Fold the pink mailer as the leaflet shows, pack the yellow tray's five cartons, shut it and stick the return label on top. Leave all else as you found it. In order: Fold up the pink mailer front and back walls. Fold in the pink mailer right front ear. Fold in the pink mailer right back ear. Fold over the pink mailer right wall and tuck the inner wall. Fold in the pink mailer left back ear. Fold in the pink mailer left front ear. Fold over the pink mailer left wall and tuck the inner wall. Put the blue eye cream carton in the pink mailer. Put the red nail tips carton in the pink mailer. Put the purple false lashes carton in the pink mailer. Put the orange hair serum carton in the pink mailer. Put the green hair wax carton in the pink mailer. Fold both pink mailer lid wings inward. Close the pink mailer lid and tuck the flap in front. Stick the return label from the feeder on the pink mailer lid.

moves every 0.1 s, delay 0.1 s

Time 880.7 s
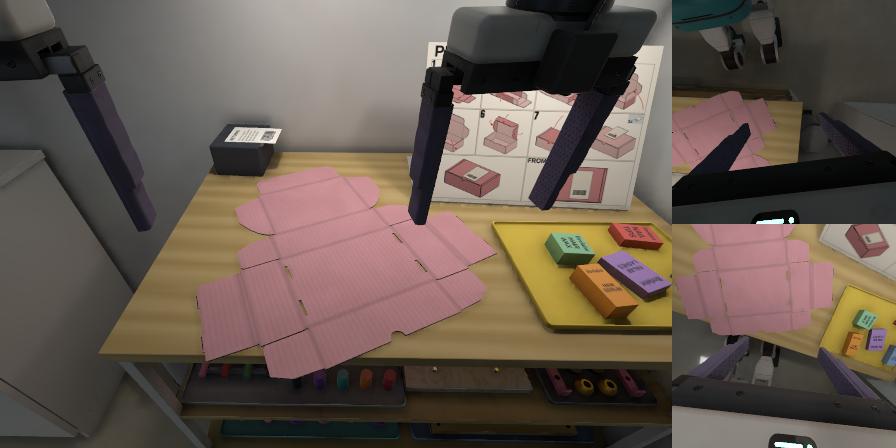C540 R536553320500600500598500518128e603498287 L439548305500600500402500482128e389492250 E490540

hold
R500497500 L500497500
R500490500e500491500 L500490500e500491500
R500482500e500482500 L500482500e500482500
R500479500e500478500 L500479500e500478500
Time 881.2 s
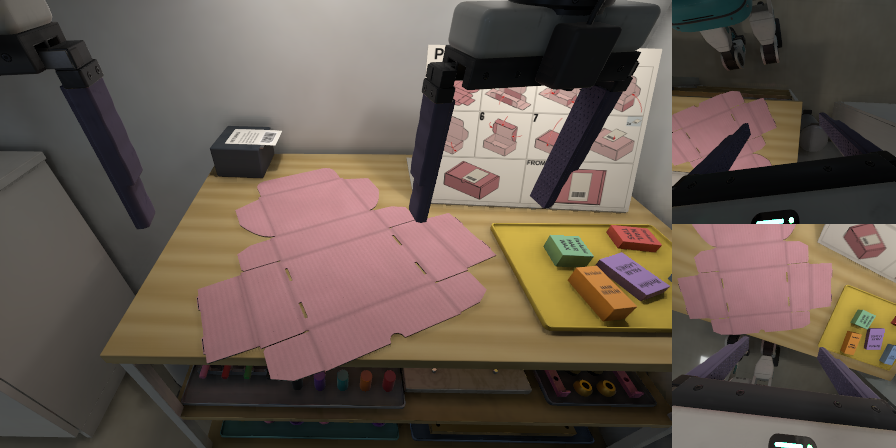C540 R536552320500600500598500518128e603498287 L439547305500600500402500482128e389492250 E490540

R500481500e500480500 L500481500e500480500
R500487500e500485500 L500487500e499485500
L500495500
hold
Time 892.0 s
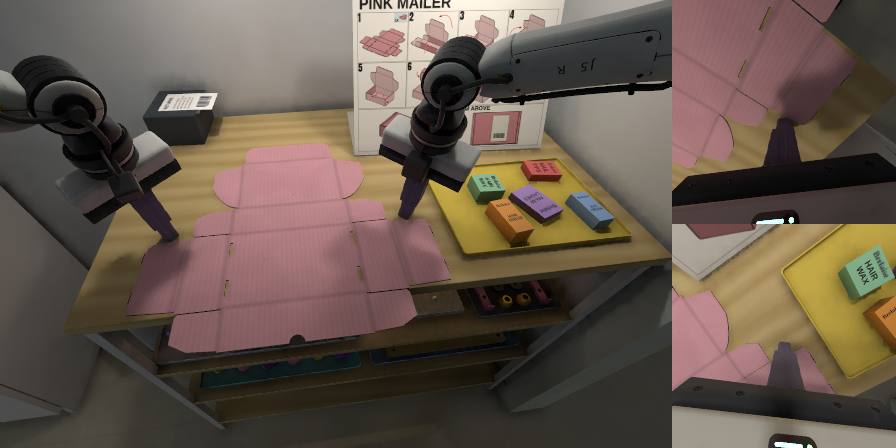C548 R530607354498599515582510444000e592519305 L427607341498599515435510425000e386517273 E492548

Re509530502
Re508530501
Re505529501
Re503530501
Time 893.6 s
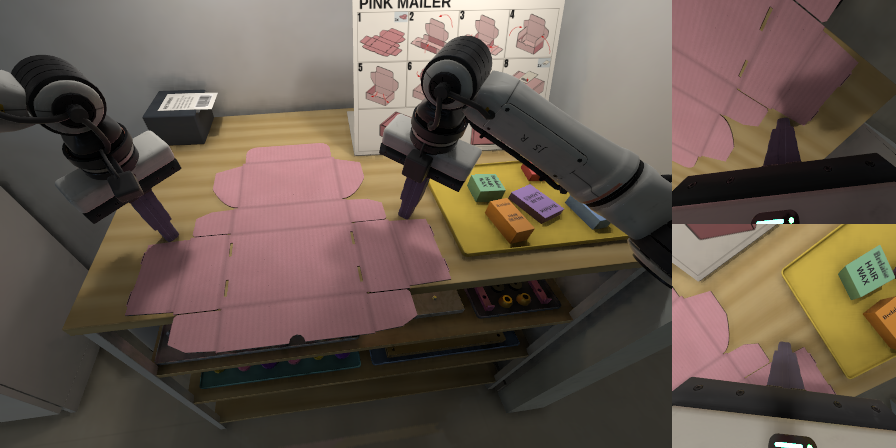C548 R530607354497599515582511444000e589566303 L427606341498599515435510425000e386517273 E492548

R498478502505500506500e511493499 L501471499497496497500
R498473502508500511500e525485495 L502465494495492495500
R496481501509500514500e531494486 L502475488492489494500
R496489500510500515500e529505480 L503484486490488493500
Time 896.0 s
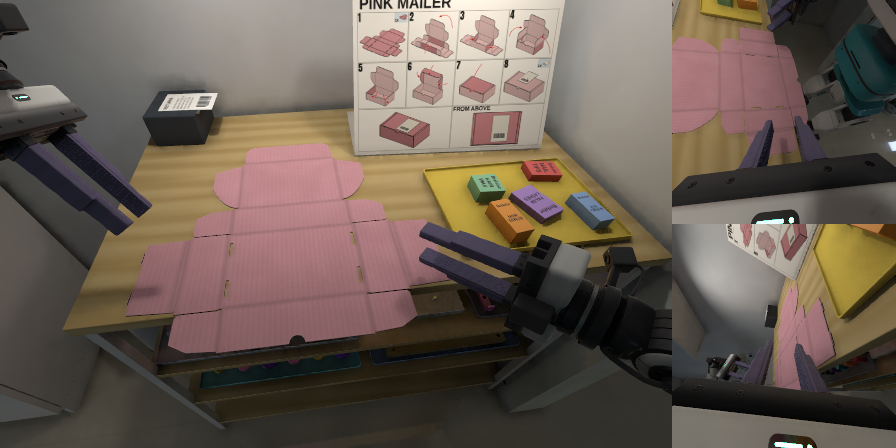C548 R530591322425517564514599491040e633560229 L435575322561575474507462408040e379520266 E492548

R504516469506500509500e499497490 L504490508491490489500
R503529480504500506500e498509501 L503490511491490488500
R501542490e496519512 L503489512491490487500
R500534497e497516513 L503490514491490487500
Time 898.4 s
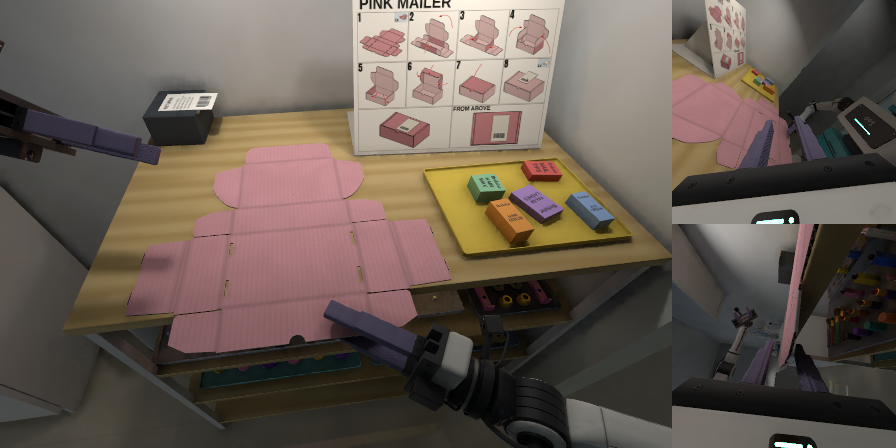C548 R495607304410499544499600500040e621584245 L439562338597521490509426434040e381535271 E492548

R500500500
hold
R500500500500500500460
hold
hold
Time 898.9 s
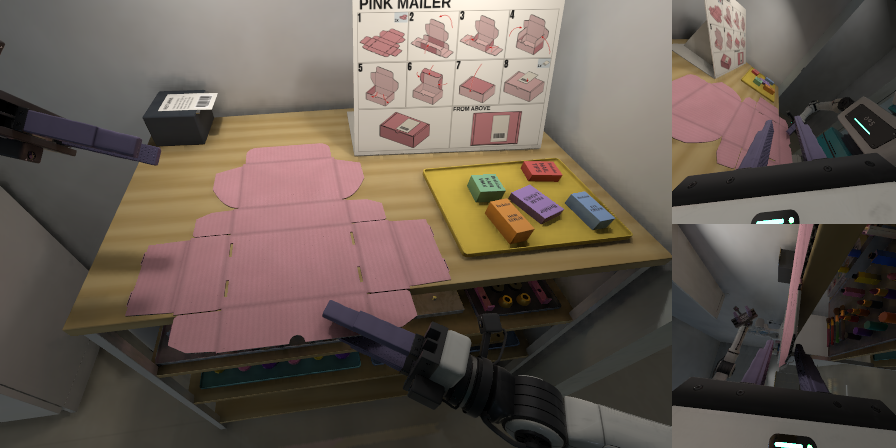C548 R495607304410499543499600500040e621584245 L439562338597521490509426434040e381535271 E492548

hold
hold
hold
hold
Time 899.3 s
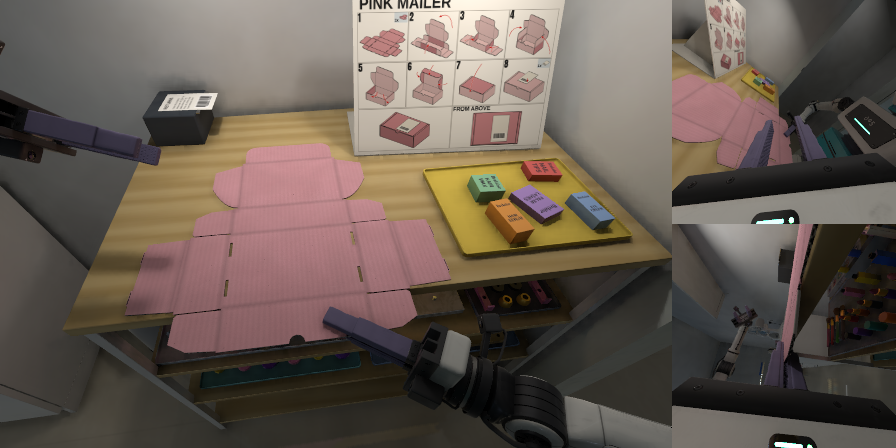C548 R495607304410499543499600500003e621584245 L439562338597521490509426434040e381535271 E492548

hold
R500498498507500501500
R501497496514500502500e499502505
R501497496517500502500e498502509
R501499497517500502500e496503510
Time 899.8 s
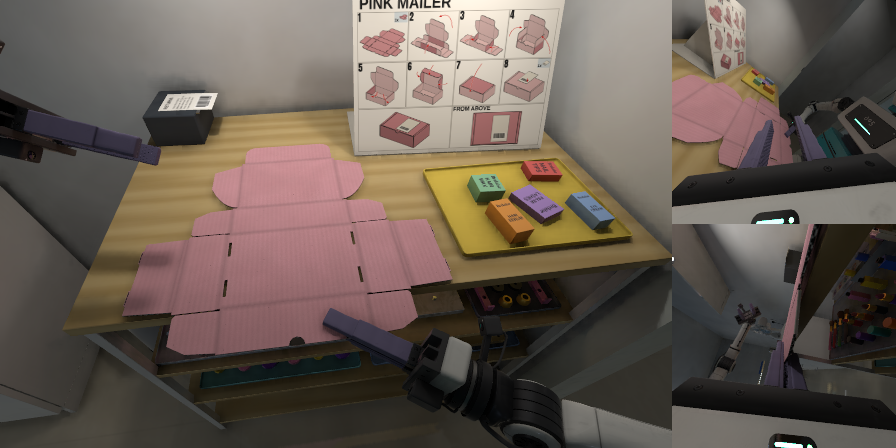C548 R495606303410494543498599510003e621584245 L439562338597521490509426434040e381535271 E492548

R500499496517500502500e494504511
R500499496517500502500e494504511
R500500497517500502500e493505512
R500500497517500502500e492506512 L501501500501500500500
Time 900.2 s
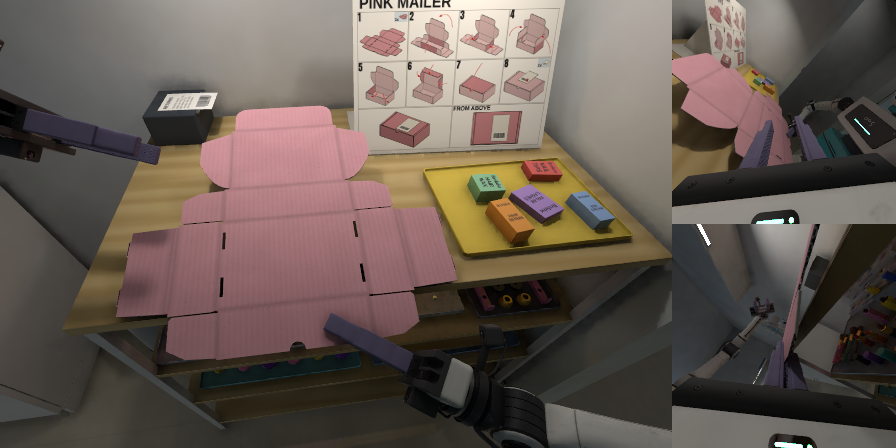C548 R495606301410480539495593536003e619586250 L439562338597521490509426434040e381535271 E492548

R500500498517500503500e492506513
R500500498517500502500e491505514
R500500498517500502500e491504514
R500500498516500502500 L503500500
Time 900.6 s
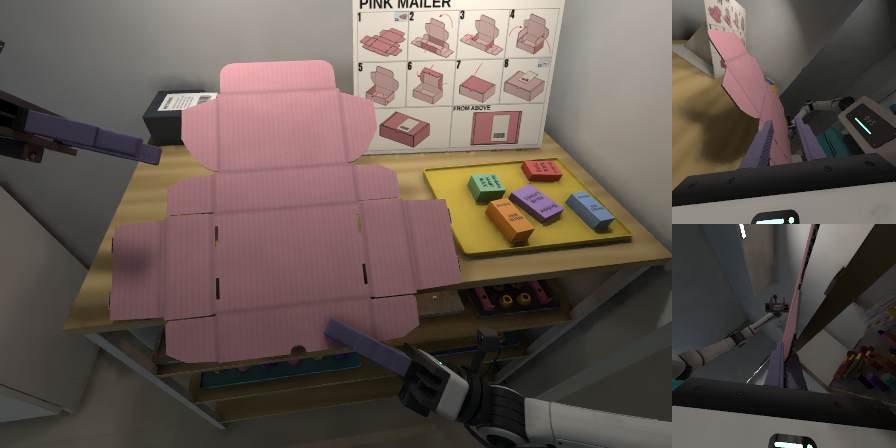C548 R496606300411467533492581559003e615588255 L439562338597521490509426433040e381535271 E492548

R500500499510500501500e495503508 L520504498
L538508496e498497498
L545509495
L543509495
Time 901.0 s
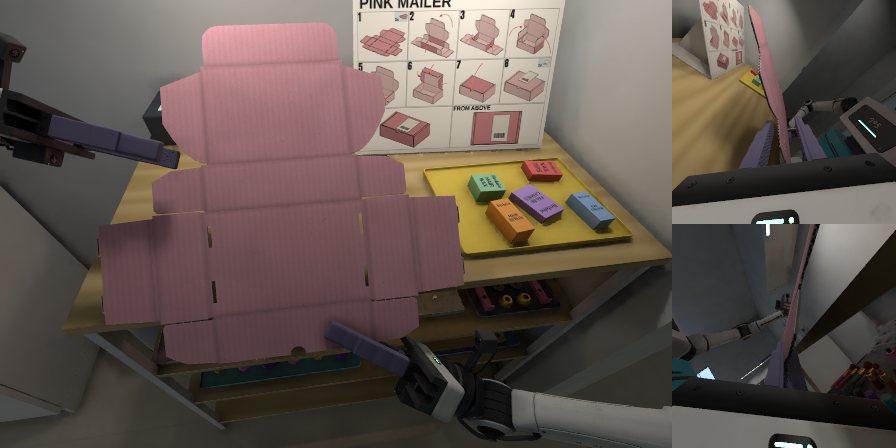C548 R496606299412461527491571570003e613589259 L447564337597521490509426433040e381535271 E492548

L537508495
L529507496
L516504498
L505501500
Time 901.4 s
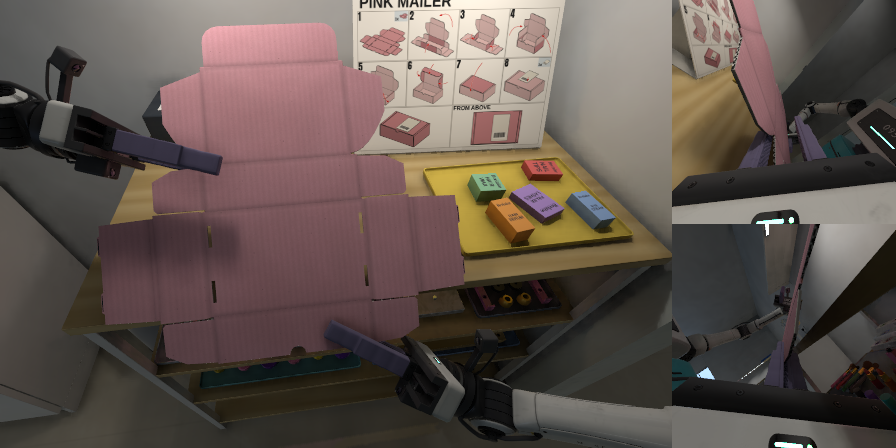C548 R496605300412462527491571570003e613589259 L464567335597521490509426433040e381535271 E492548

hold
hold
L500500500500500500460
hold
hold
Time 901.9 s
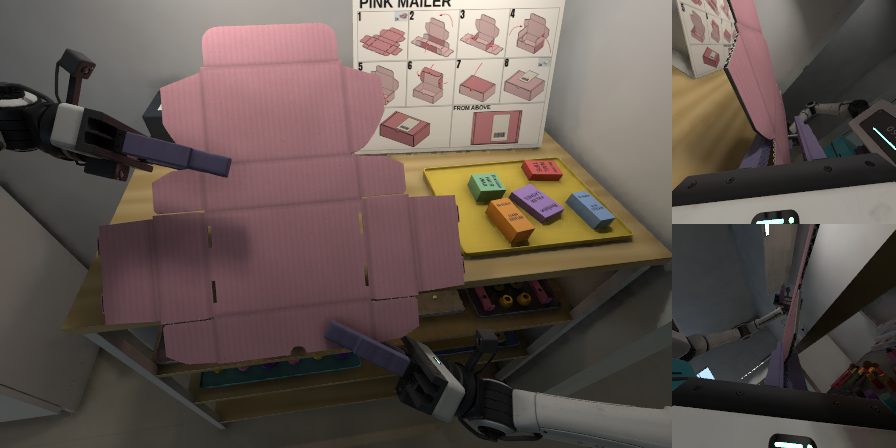C548 R496605300412462527491571570003e613589259 L465567335597521490509426433039e381535271 E492548

hold
hold
hold
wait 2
R500498502492500499500 L499501504507500501500
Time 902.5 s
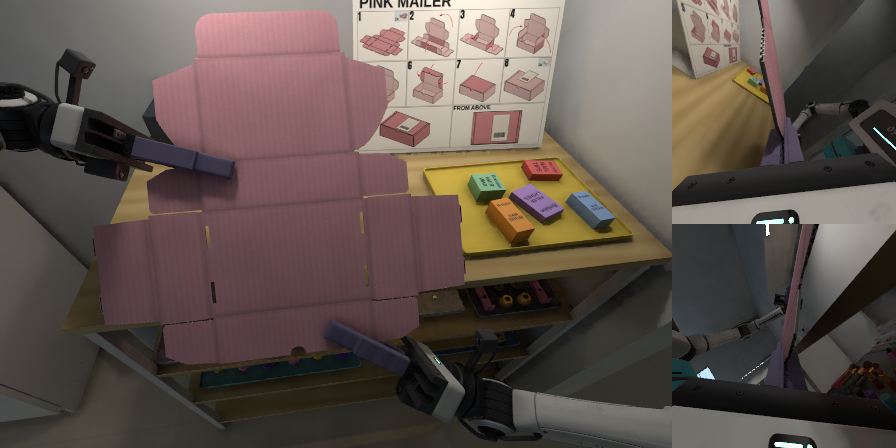C548 R496605299412461527491571570003e613589259 L465567335597521490509426433003e381535271 E492548

R500497504484500498500 L499502508514500501500
R500496505482500498500 L499504510514500502500
R500496505481500499500 L499506511512500502500
R500496505481500498500e505494497 L498507511511500501500e503499504
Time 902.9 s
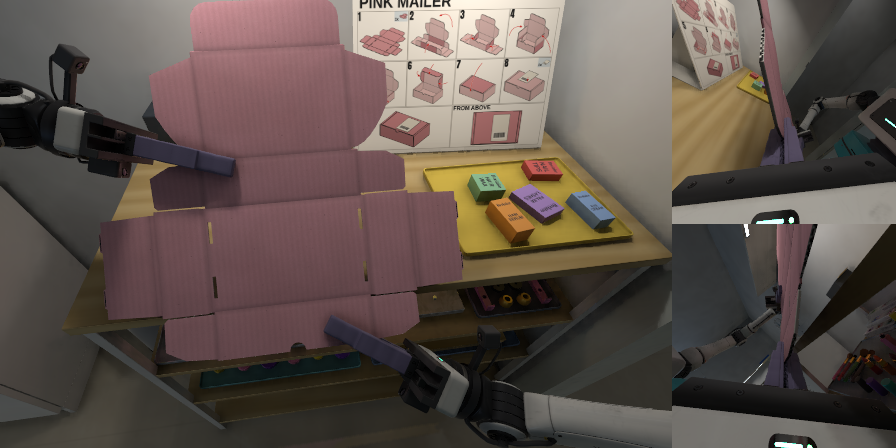C548 R495604301411470533493583556003e616586258 L465568338597524493510437423003e382536272 E492548

R499495505481500498500e509488498 L498507510511500501500e503500504
R499494506481500499500 L499506510510500502500
R499496507481500499500 L499507510509500502500
R500497508481500498500 L499509510508500501500
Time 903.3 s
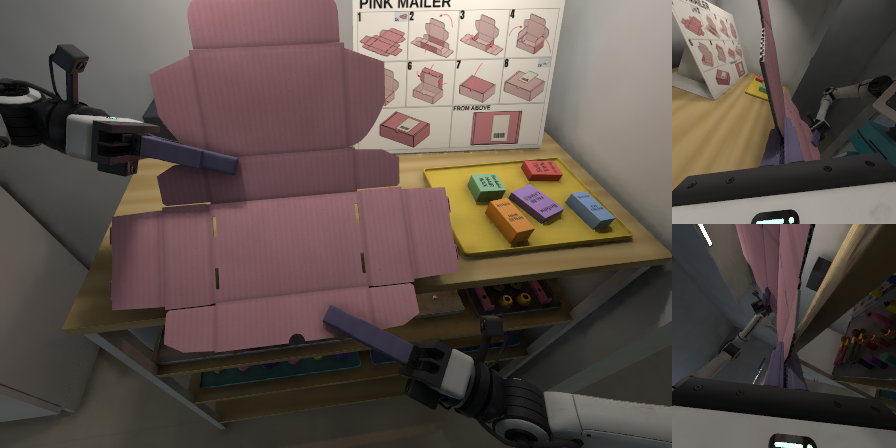C548 R495603303410483540496595530003e620581257 L464571343596527497511449415003e383536273 E492548

R500496508481501498500 L499508510508500501500
R499496508481501498500 L499508509508500501500
R499497509482501498500 L499508508507500501500
R499497507485501498500 L499507507506500501500
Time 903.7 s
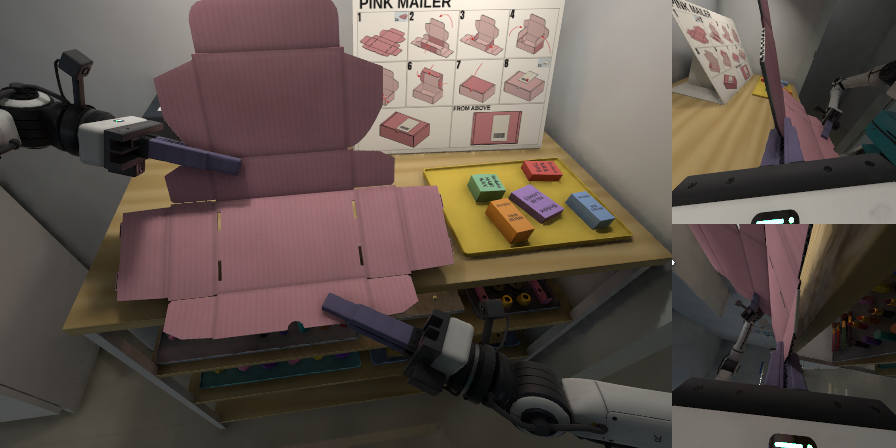C548 R495601307410499543500600502003e623577256 L463575347596528500512459410003e385539275 E492548

R500498506489501499500 L500505505505500501500
R499498504491500500500e499503496 L500504503504500501500
R498497504492500500500e502489516 L500504503503500501500
R500498505489500499500e505475531 L501505504504501500500
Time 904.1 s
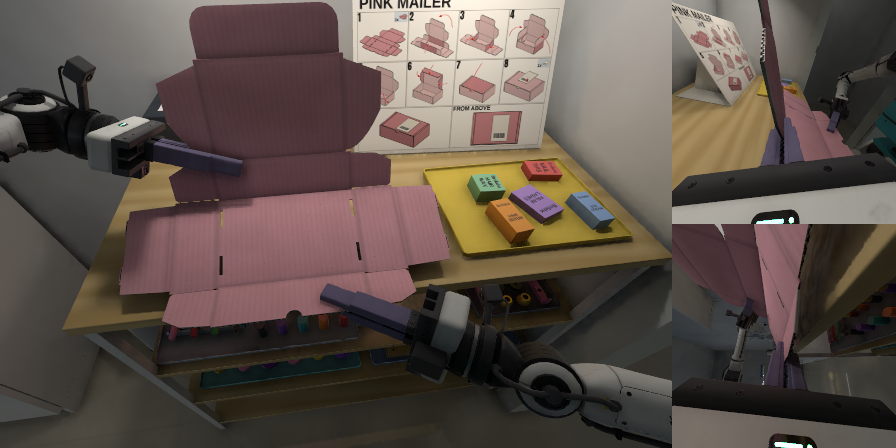C548 R494600309409508542502599484003e623578254 L463577350596529502513466407003e386540276 E492548

R501500507486500498500 L501508505504500500500
R500500508483500497500 L500508505504500500500
R499499507481500497500 L500508505504500500500
R500500508480500497500 L500510505504500500500
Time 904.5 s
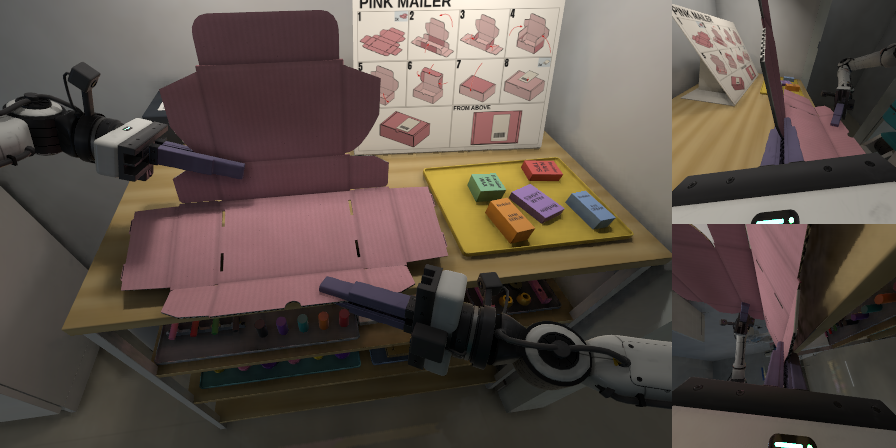C548 R494599311410518539504594466003e625567266 L463580352595530504513471405003e387542277 E492548

R499500508481500497500 L500511505504500500500
R499500508481500497500 L500510505504500500500
R499500508480500497500 L500511504504500500500
R499500508480500498500 L500510504504500500500
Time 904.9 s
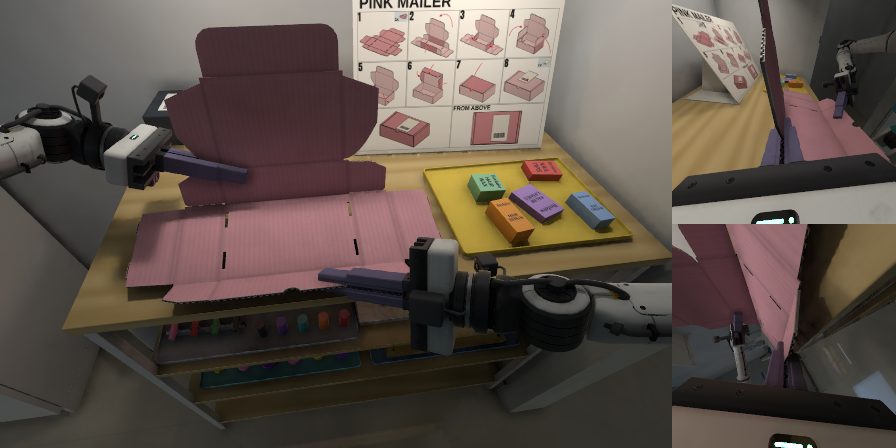C548 R494598314411532532508580441003e624553278 L462585354595530505513476404003e389545279 E492548

R499501507480500498500 L500509503
R499501505480500497500 L501509501
R499501504481500497500 L501509500
R499502504481500497500 L501509500
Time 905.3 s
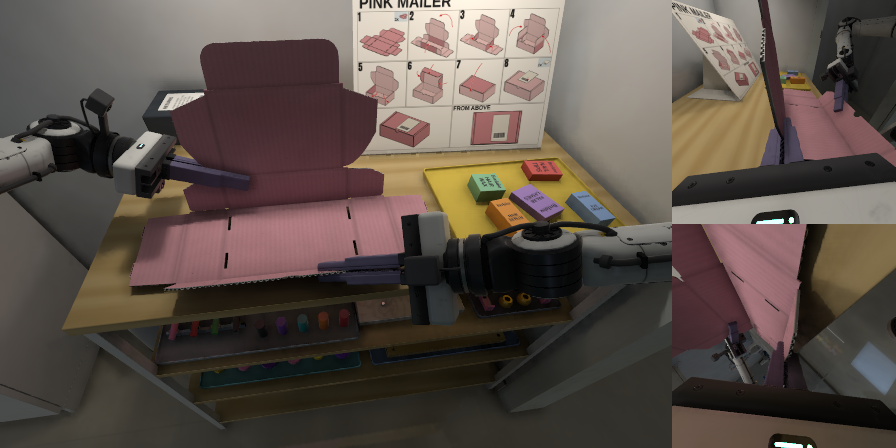C548 R493598317412543521510560420003e619537287 L462589355595531506513479403003e390547279 E492548

R499503505480500497500 L501509500
R499502505480500497500e478469515 L500508500
R499501505481500497500e478474513 L500507500
R499501505481500497500e476477513 L501505500
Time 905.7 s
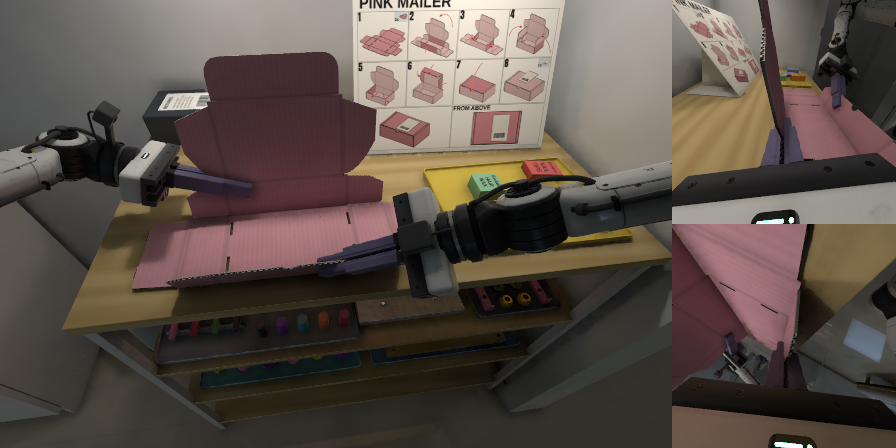C548 R493599319414551507512534407003e610522294 L462593355595530506513479403003e392550280 E492548

R499500506481500498500e477483512
R499500506481500498500e480491511
R499501505481500498500e484498510
R498501505481500497500e487505510
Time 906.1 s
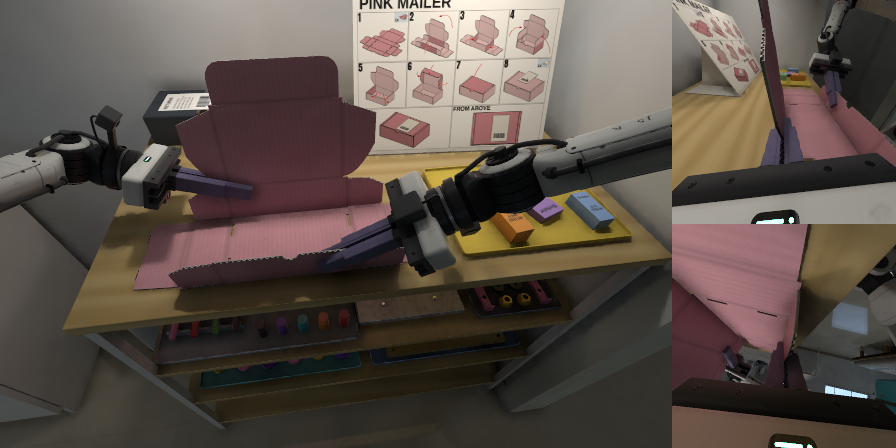C548 R493599322416554490513503401003e599514300 L462594355595530506513479403003e392551280 E492548

R498501505481500497500e489510510 L500502500
R499502505481500498500e490513510
R499503505481500498500e490515510
R498503505481500498500e491520510
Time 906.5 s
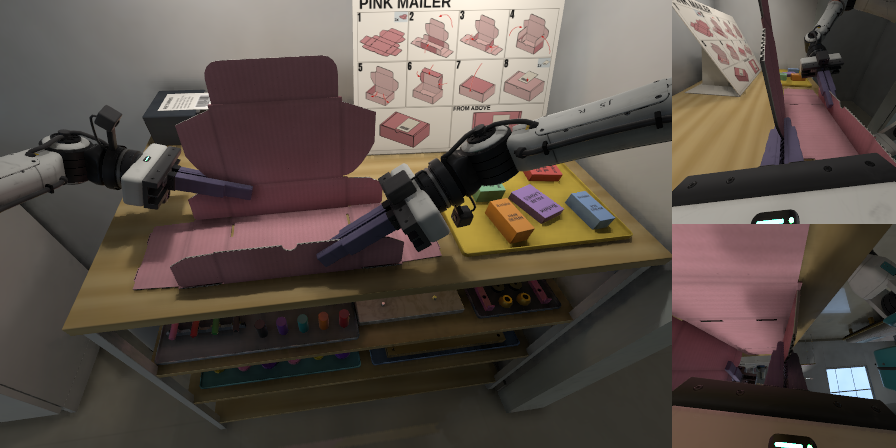C548 R493599324418553477513477404003e595518303 L462594356595530506513479403003e392551280 E492548

R498503505481500498500e492523509
R499502503487500498500e498522505
R499501499502500500500e512514496
R500499496514500502500e520504490
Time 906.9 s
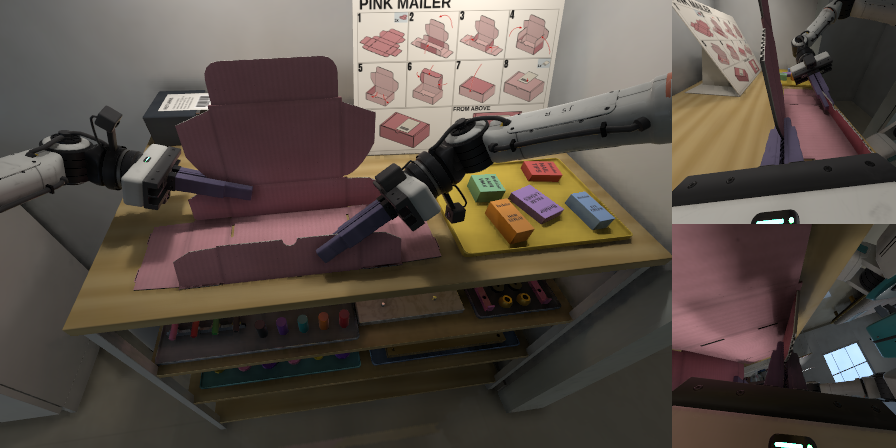C548 R492600325420548464512453412003e592526307 L462594355595530506513479403003e392551280 E492548

R500498495518500503500e521499488
R500499496518500503500
R501499496517499503500
R501499495517499503500
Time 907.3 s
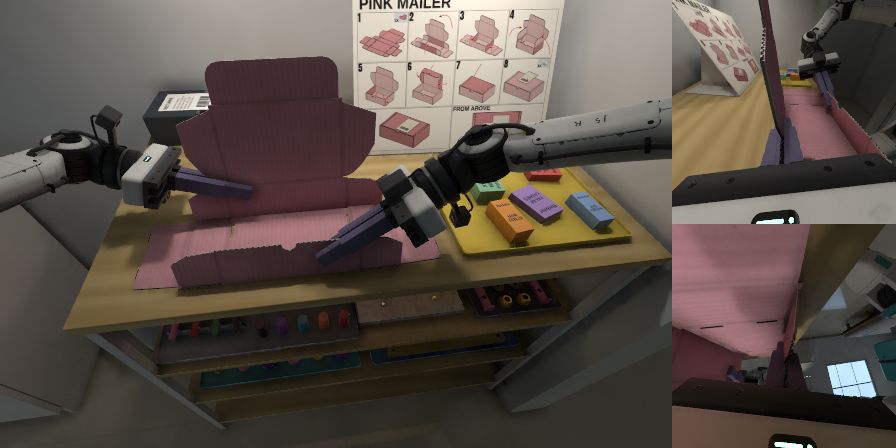C548 R492599323418553479512481403003e603526301 L462595356595530506513479403003e392551280 E492548

R500500495518500503500
R500500495517500503500
R501500495517499503500
R501501495517499503500
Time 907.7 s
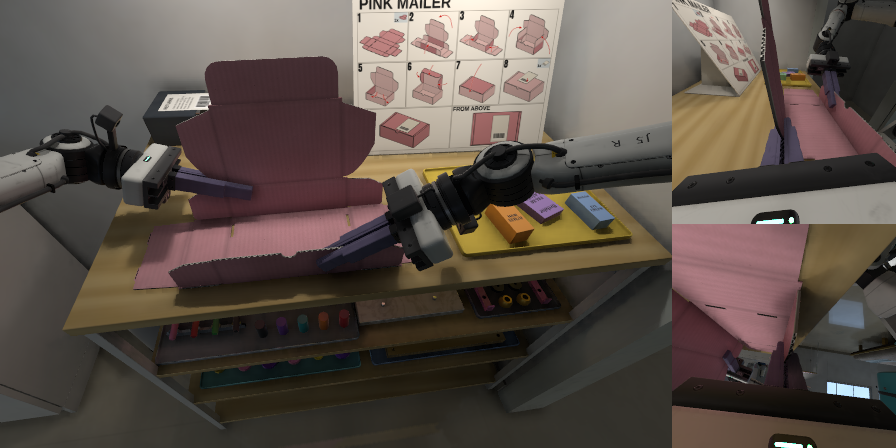C548 R493599321416554492513505401003e608526297 L462594356595530506513479403003e393551280 E492548

R501501495517500503500
R500501495517500503500
R500502495517500503500
R500502496515499502500
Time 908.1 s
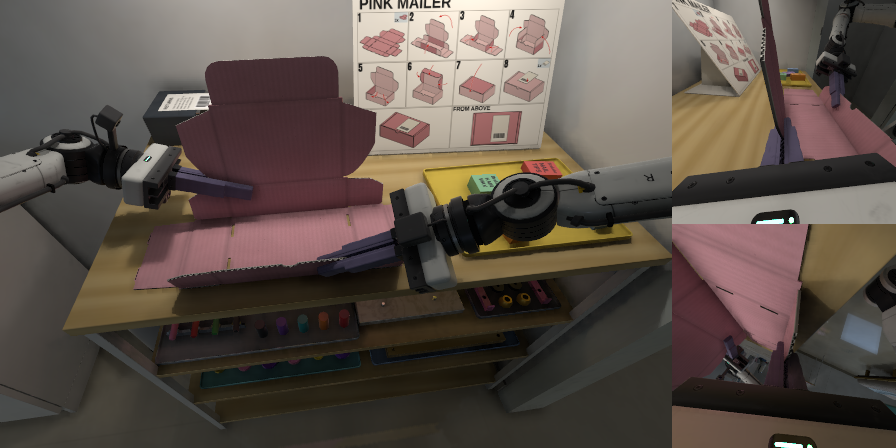C548 R493599319414551507512533406003e613529293 L462594356595530506513479403003e392551280 E492548

R500501498
hold
R500500499500500500500
hold
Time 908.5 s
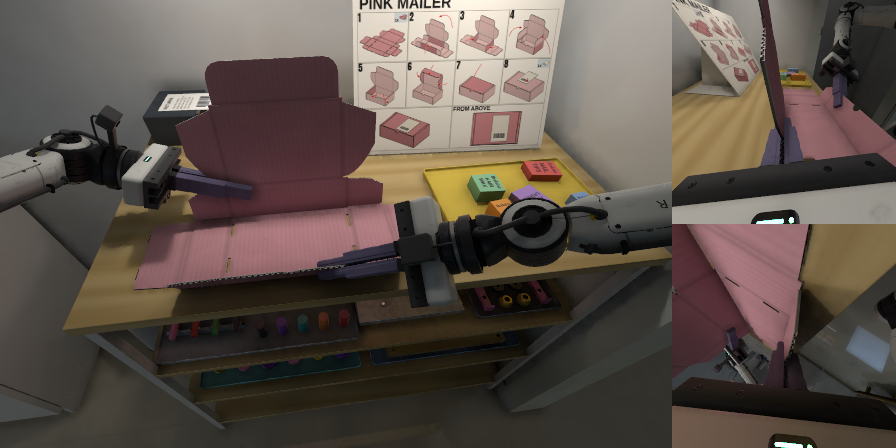C548 R493600318414548514511546412003e615531291 L462594356595530506513479403003e392551280 E492548

hold
R500500500499500500531
hold
hold
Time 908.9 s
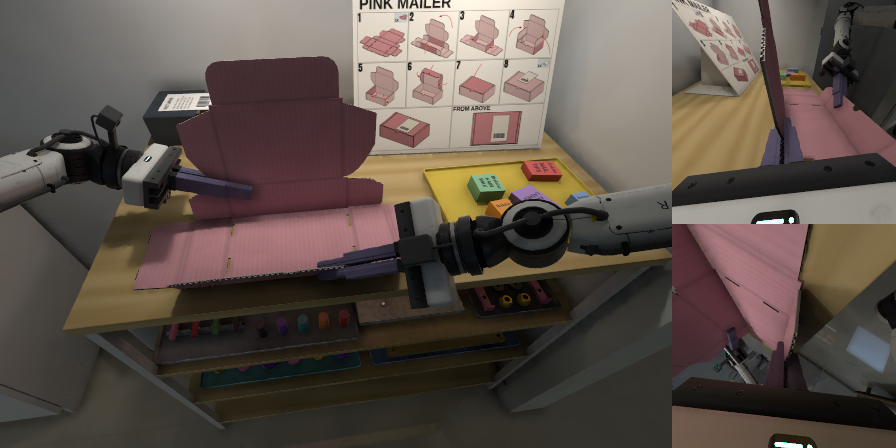C548 R493600318414548514511546412003e615531291 L462594355595530506513479403003e392551280 E492548

hold
hold
hold
R504496499
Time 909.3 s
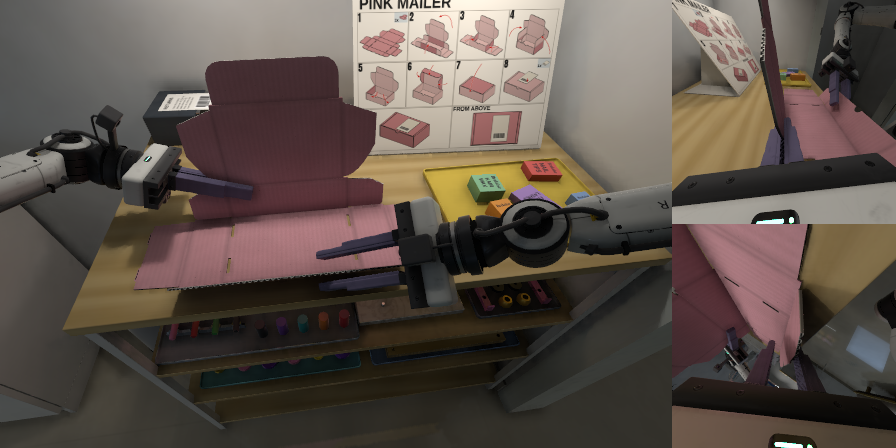C548 R493600318414548514511545412034e615531291 L462594355595530506513479403003e392551280 E492548

R515486495
R523477491
R526473490
R522478491500499500500
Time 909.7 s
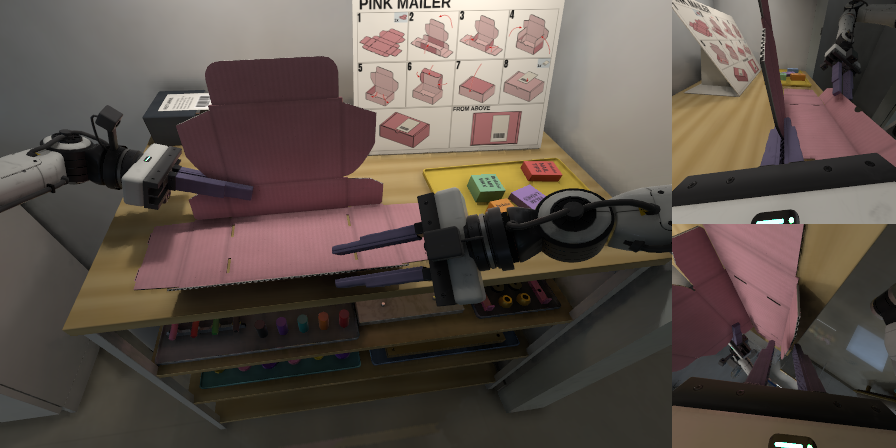C548 R500593315414548514511545412034e620527284 L462595355595530506513479403003e392551280 E492548

R511489495
hold
R500500500
R500500500
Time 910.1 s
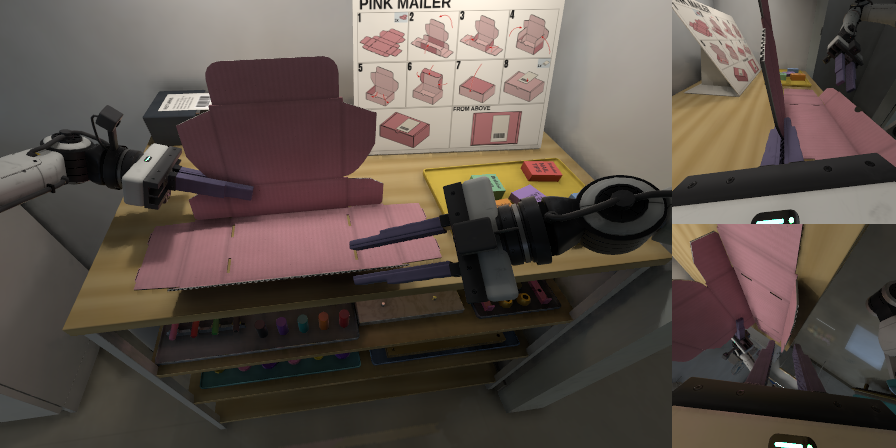C548 R505588314413548513512546412034e625524276 L462594355595530506513479403003e392551280 E492548

R508502498498501499466
R527507491494502495500
R539512488491502493500
R532514494492502494500e515526470
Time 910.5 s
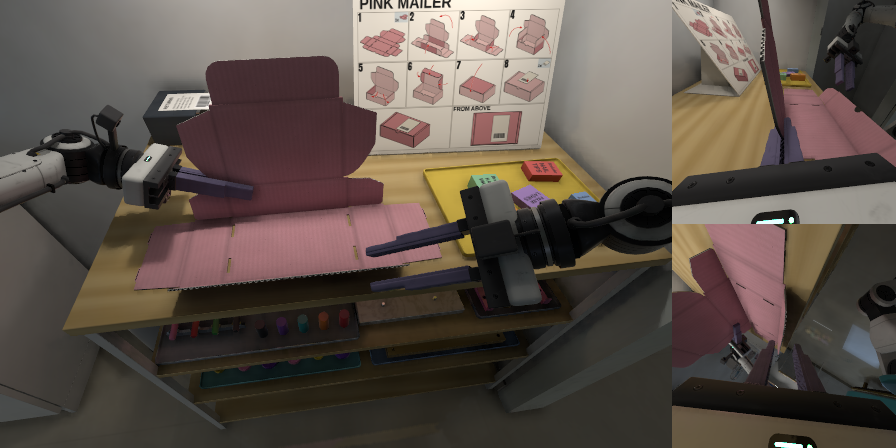C548 R513590311416553512512540409031e628525270 L462595355595530506513479403003e392551280 E492548

R520517503495501495500
R511522511
R506522515e496504513
R503518515e497507512
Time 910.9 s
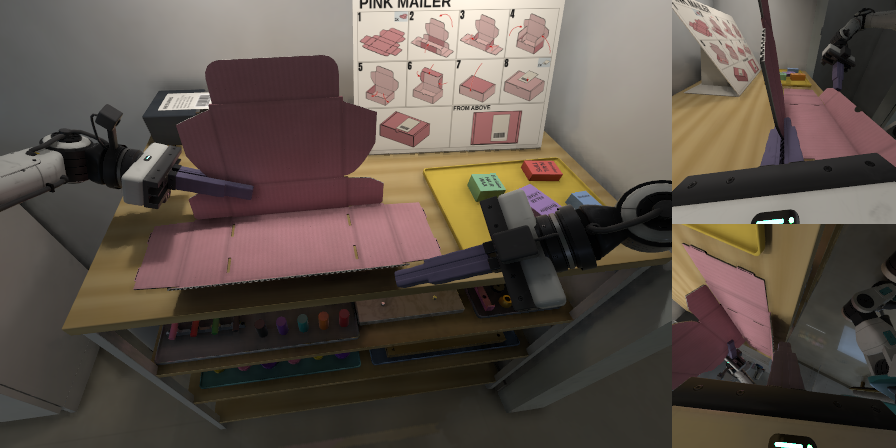C548 R521599314419558510513534407000e631533265 L462594355595530506513479403003e392550280 E492548

R502510514e496505510
R500501516500501500500e497502509
R497493520499501500500e496501511
R491487524498500499500e491498519
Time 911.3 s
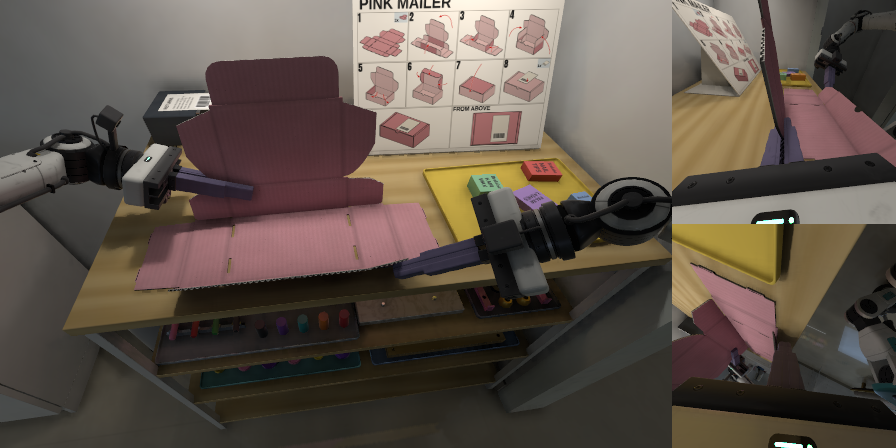C548 R521601320419558510512533406000e630535269 L462595356595530506513479403003e392551280 E492548

R484485525497500499500
R474486520495501499500
R468490512494501500500
R466497501494500500500
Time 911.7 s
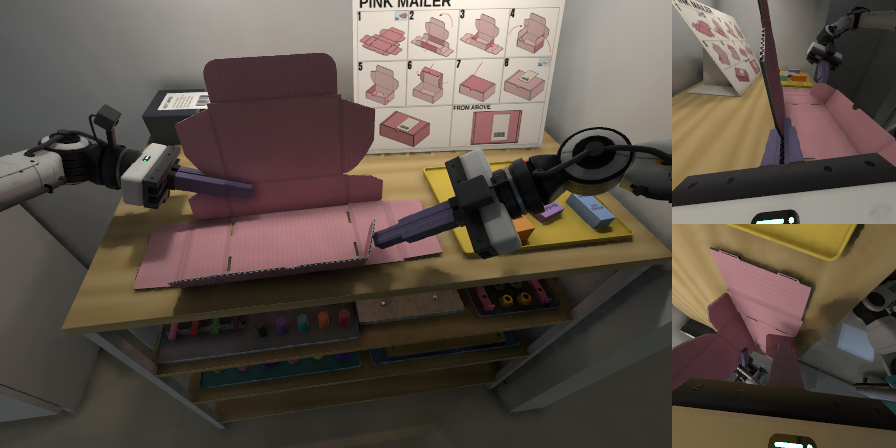C548 R512594329420559506513527404000e624532280 L462594356595529507513479403003e392551280 E492548

R467503491494500499500
R472508483494501499500
R480510481495501500500
R490506489
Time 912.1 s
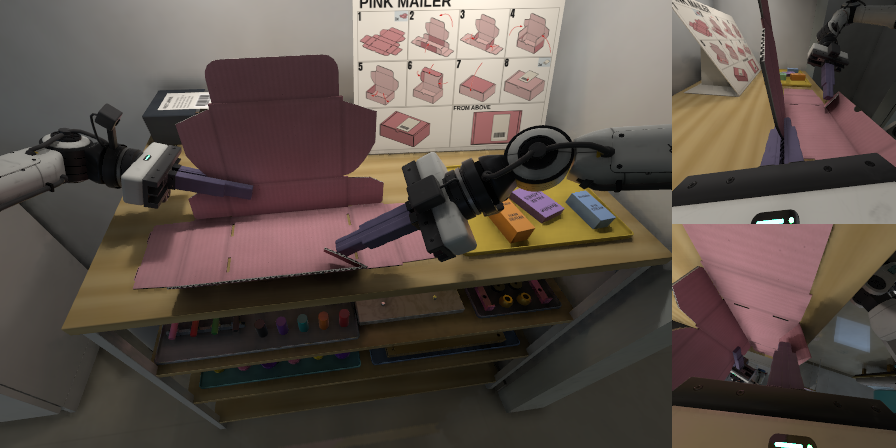C548 R499596324421561500513517402000e615528291 L462594355595530506513479403003e392550280 E492548

R502500501501500500500
R516493514504499500500
R528490521506500501500
R537494515507500501500e524508473
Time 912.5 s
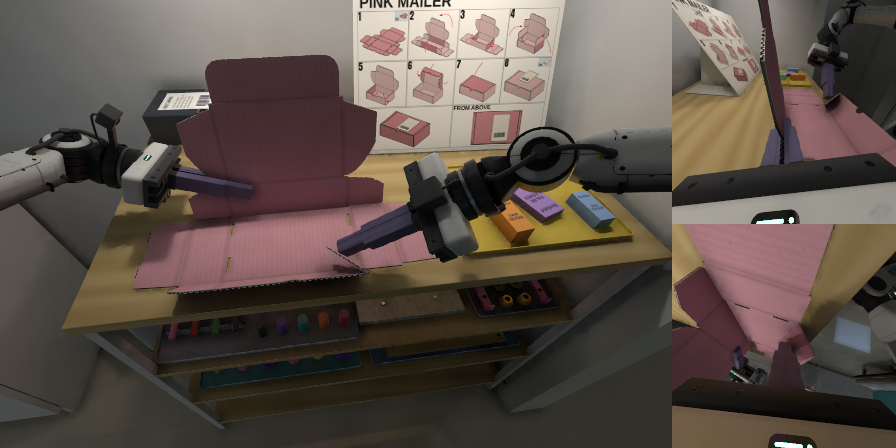C548 R502595327420560502513521403000e616528290 L462594355595530506513479403003e392550280 E492548

R536499507506500501500e520507474
R526501505502500500500
R518502510496500499500
R517501520490500499500
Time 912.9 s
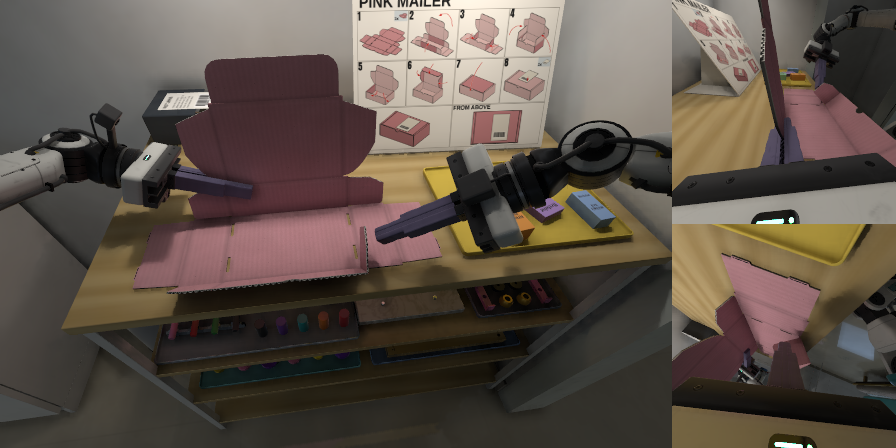C548 R516594331420559506512526404000e624531280 L462594355595530506513479403003e392550280 E492548

R518500527486500498500
R518499532483500498500
R515499528485500498500
R508499515
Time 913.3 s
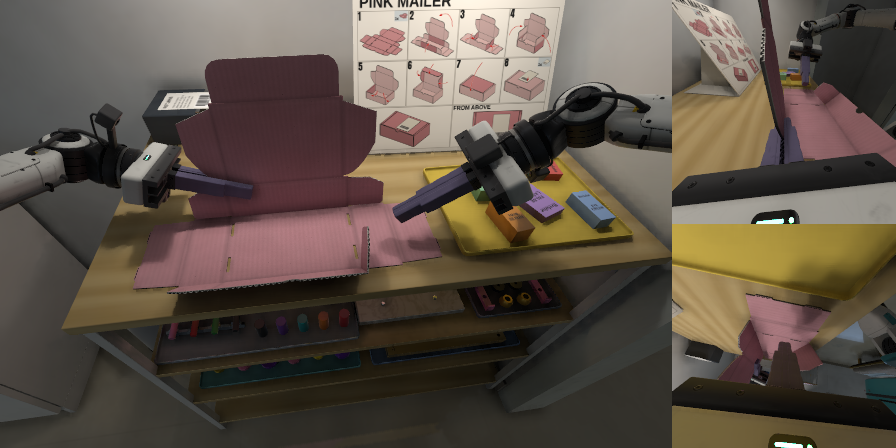C548 R524594343421561492513504401000e619532287 L462594355595530506513479403003e392550280 E492548

hold
R500500500500500500500
hold
hold
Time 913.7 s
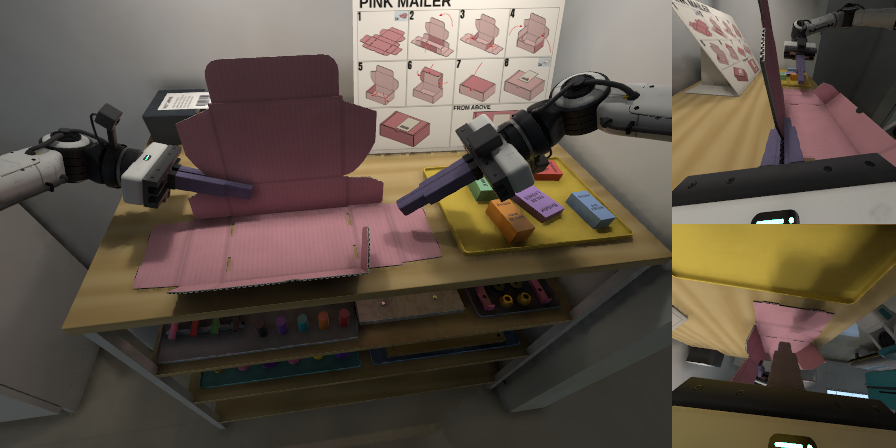C548 R525594345422561490513500401000e616532290 L462594355595530506513479403003e392550280 E492548

R501503523
R501505545
R497507550e463507531
R494507545e460506529
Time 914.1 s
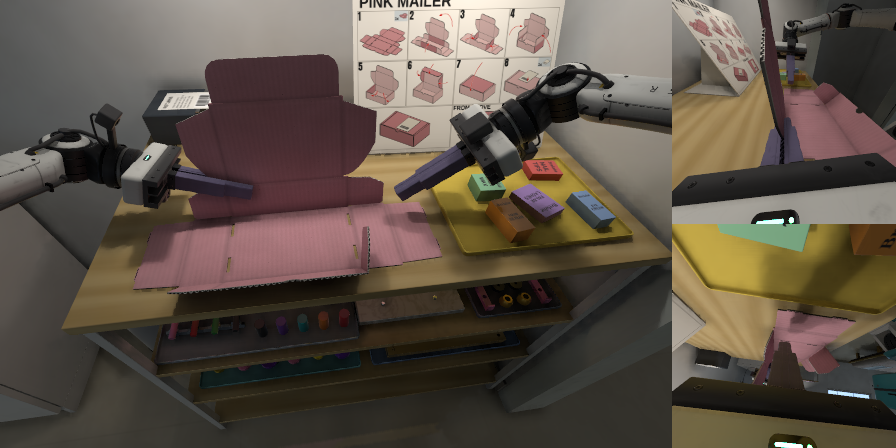C548 R525595357422561489513500401000e610534296 L462594355595530506513479403003e392550280 E492548

R492506530e470507520
R488506515
R483507504
R478508498
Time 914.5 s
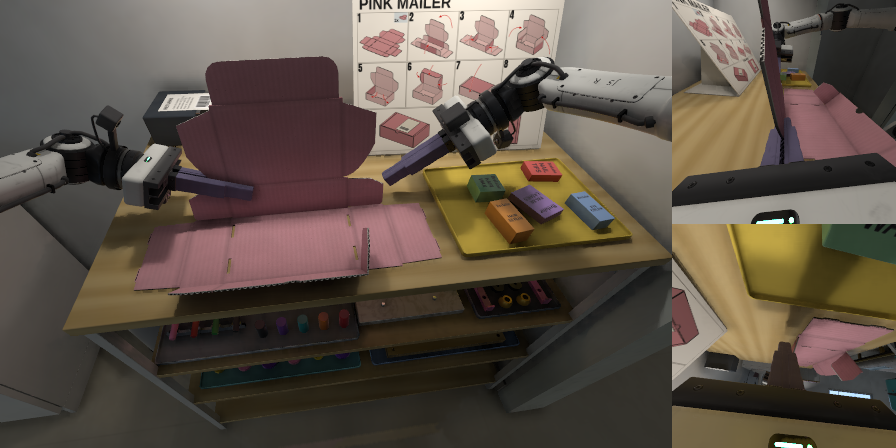C548 R520598368422561489513500401000e596537306 L462595355595530506513479403003e392551280 E492548

R484505496
R493502494
R500499489
R502497482500501500500
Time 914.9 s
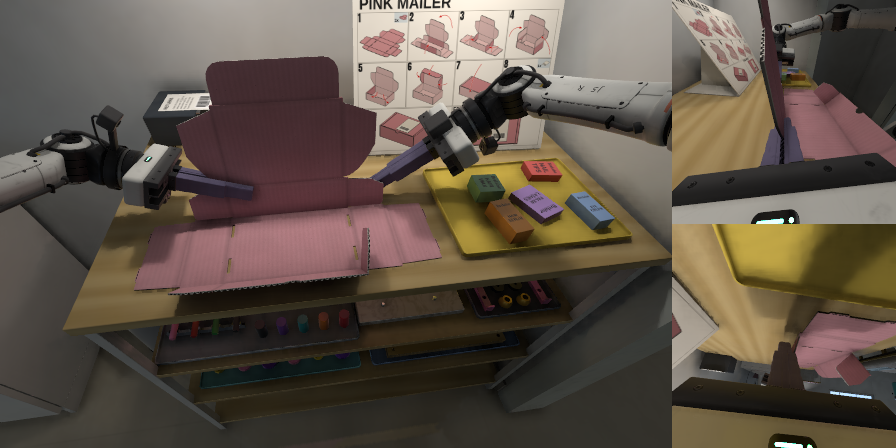C548 R515600365422561490513500401000e595538306 L462595355595530506513479403003e392551280 E492548

R499495474500503501500
R493494469500506502500
R483494471499507503500
R474496476499508504500e511494491
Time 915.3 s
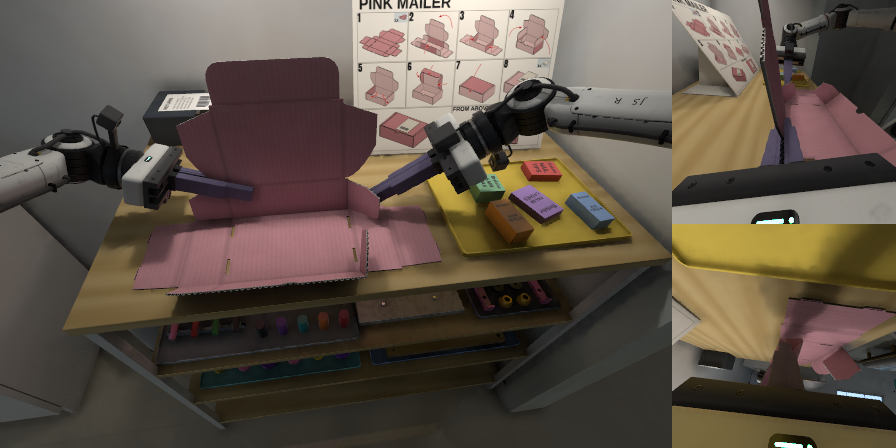C548 R512598353420559497505501400000e608534298 L462595355595530505511479403003e393551281 E492548

R467498487500509504500
R464500498500510504500
R467503510500510504500
R473505517500508504500
